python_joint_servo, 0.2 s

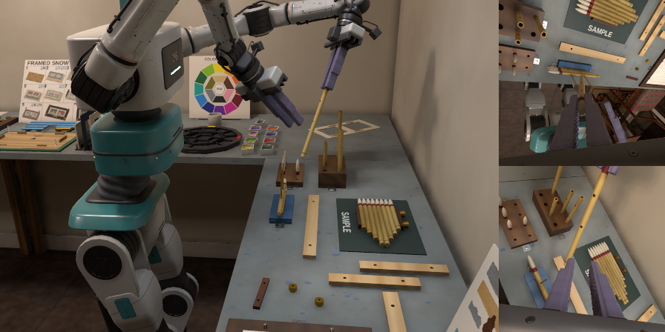R joints 142 4 -127 124 -110 37 76, 439 50 258, 58 30 -76, 73 -60 32, 24. L joints 103 27 -94 45 -49 108 -131, 533 171 324, -32 -46 -83, 43 -85 30, 10. Torso joints 395. Base. Camera 447 -1201 628, -9 92 -37, 100 9 -3
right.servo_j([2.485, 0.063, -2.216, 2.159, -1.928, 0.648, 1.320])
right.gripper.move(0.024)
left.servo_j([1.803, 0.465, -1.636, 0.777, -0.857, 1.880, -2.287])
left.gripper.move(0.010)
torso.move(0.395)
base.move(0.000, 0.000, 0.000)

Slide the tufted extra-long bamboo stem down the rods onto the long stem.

right.servo_j([2.443, 0.047, -2.189, 2.176, -2.104, 0.771, 1.548])
left.servo_j([1.696, 0.524, -1.587, 0.888, -0.744, 1.765, -2.115])
left.gripper.move(0.000)
